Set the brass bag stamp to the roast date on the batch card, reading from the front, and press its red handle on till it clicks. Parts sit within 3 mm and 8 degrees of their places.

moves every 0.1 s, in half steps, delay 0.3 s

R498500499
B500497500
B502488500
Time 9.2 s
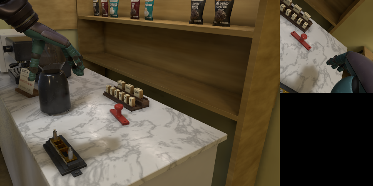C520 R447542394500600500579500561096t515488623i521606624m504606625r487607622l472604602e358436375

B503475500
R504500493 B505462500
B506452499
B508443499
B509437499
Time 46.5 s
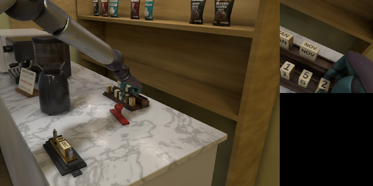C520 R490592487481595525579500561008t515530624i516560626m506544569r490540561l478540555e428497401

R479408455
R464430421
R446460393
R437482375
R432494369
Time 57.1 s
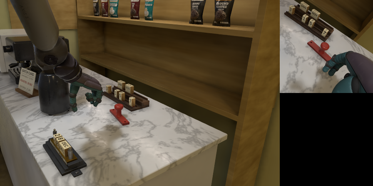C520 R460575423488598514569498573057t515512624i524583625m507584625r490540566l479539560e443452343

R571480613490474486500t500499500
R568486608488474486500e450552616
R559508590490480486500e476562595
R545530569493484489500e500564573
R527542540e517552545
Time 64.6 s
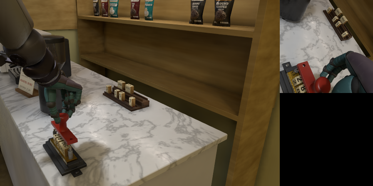C520 R450571392500600500530500595026t515525624i524567625m506565625r490543556l478542551e442450311

R494504494500498500500
R490510493500496500500
R488516492
R492518493500496500500
R495520496
R497520497
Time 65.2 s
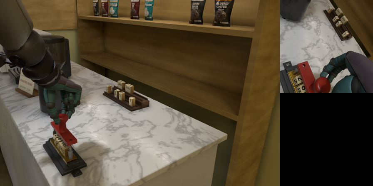C520 R450572392500600500529500596026t515525624i524567625m506565625r490543556l478542551e443450310

R499518497
R499516497
hold
R498506499
hold
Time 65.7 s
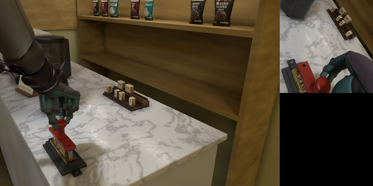C520 R449576391500600500527500596026t515525624i524567625m506565625r490543556l478542551e449455309

hold
R499504497
hold
R499506497t504538484i497480493m500483492
R499510497t504540483i497478493m500482492
R499514497t504540482i497478492
R499518497
R499522497
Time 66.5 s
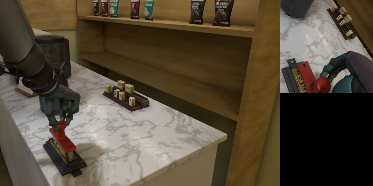C520 R449577391500600500527500596026t515525624i524567625m506565625r490543556l478542551e450456309

R499524497
R499526497
hold
hold
hold
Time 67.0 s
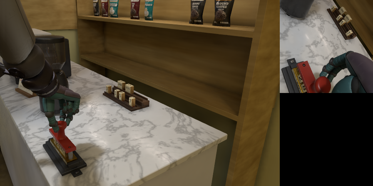C520 R449577391500600501527499596026t515525624i525566625m507565624r490543556l478542551e451457309

R497514497
R497506497
R497498497
R497494497
R497492497
R499492497i496480493m498482492
R499492497
